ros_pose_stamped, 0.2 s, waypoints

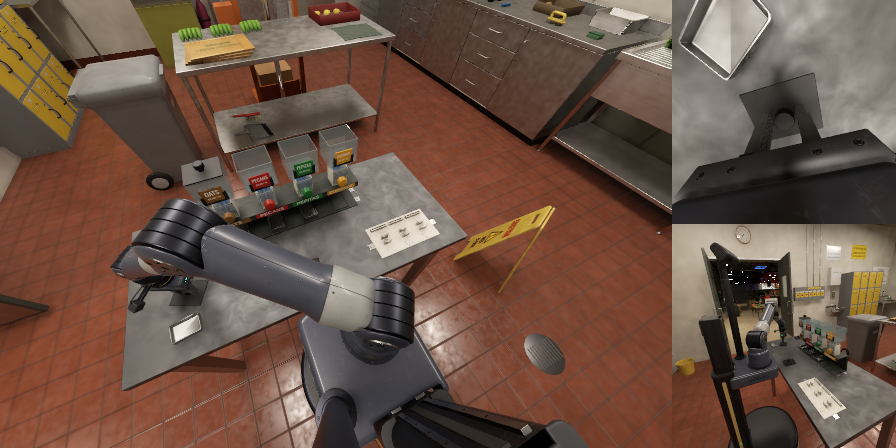R 404 480 27, 0 0 -100, 38 92 0, 35. Base. Head -24 56. Camera 6 127 751, 51 -22 -83, -40 -92 0
pose: {position: {x: 0.4035, y: 0.4798, z: 0.0268}, orientation: {x: 0.196, y: 0.981, z: 0.000, w: 0.001}}
gripper: {position: 0.0347}
base: {forward: 0.0000, left: 0.0000, turn_left: 0.000}
head: {pan: -0.411, tilt: 0.981}

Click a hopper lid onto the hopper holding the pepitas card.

pose: {position: {x: 0.4038, y: 0.4797, z: 0.0269}, orientation: {x: 0.196, y: 0.981, z: 0.000, w: 0.001}}
gripper: {position: 0.0178}
base: {forward: 0.0001, left: 0.0000, turn_left: 0.000}
head: {pan: -0.410, tilt: 0.980}
